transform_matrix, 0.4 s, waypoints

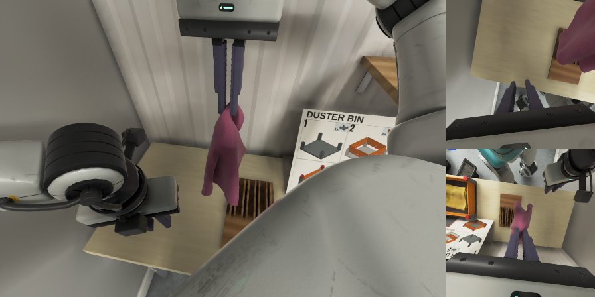R 350 -248 391, 0 0 -100, 78 62 0, 10. L 341 -46 188, 14 -9 -99, -49 -87 1, 26. Base. Head -40 46. Camera 132 -52 581, 53 -45 -72, -64 -77 0
right matrix: -0.623 0.782 -0.004 0.350 0.782 0.623 0.000 -0.248 0.002 -0.003 -1.000 0.391; gripper: 0.010
left matrix: 0.861 -0.489 0.141 0.341 -0.481 -0.872 -0.085 -0.046 0.164 0.006 -0.986 0.188; gripper: 0.026
base: 0.000 0.000 0.000
head: -0.699 0.802

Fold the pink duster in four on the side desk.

right matrix: -0.623 0.782 -0.002 0.349 0.782 0.623 0.002 -0.249 0.003 -0.001 -1.000 0.392; gripper: 0.008
left matrix: 0.861 -0.489 0.141 0.341 -0.482 -0.872 -0.083 -0.047 0.164 0.004 -0.986 0.188
base: 0.000 0.000 0.053
head: -0.698 0.802
